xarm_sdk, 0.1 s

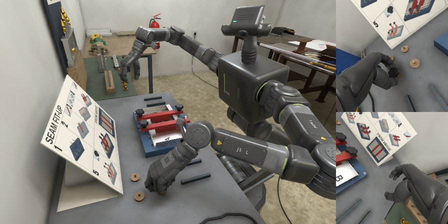R 564 -243 973, 0 0 -100, 93 36 0, 47, tips 15 16 124, 24 77 125, 6 77 125, -10 40 66, -22 39 59. L 569 301 835, -1 0 -100, -100 1 1, 32, tips 15 -23 124, 24 -70 125, 6 -70 125, -10 -40 66, -21 -39 59. Base. Camera 677 658 1353, -28 -79 -55, -95 32 2
right.set_servo_cartesian([564.2, -243.0, 973.4, -180.0, 0.0, 111.3])
right.set_gripper_position(412)
right.move_thumb(15.0, 15.8, 124.0)
right.move_index(24.0, 77.3, 125.1)
right.move_middle(6.1, 77.5, 125.1)
right.move_ring(-10.0, 39.9, 66.0)
right.move_little(-21.6, 39.5, 59.2)
left.set_servo_cartesian([568.5, 301.5, 834.7, 179.7, -0.2, -90.5])
left.set_gripper_position(283)
left.move_thumb(15.1, -22.9, 123.9)
left.move_index(24.0, -69.5, 125.3)
left.move_middle(6.1, -70.2, 125.0)
left.move_ring(-9.5, -40.4, 65.9)
left.move_little(-20.7, -39.0, 59.2)
base.move(0.0, 0.0, 0.0)

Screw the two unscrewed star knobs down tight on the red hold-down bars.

right.set_servo_cartesian([564.0, -232.7, 971.3, -180.2, -0.1, 115.6])
right.set_gripper_position(444)
right.move_thumb(15.0, 13.8, 124.0)
right.move_index(24.0, 79.2, 125.1)
right.move_middle(6.1, 79.4, 125.1)
right.move_ring(-10.0, 39.8, 65.9)
right.move_little(-21.4, 39.5, 58.9)
left.set_servo_cartesian([564.4, 295.9, 847.7, 179.6, -0.2, -88.7])
left.set_gripper_position(127)
left.move_thumb(17.6, -50.8, 114.9)
left.move_index(22.0, -56.9, 121.2)
left.move_middle(6.1, -56.7, 120.0)
left.move_ring(-9.5, -40.4, 63.4)
left.move_little(-20.6, -38.9, 57.1)
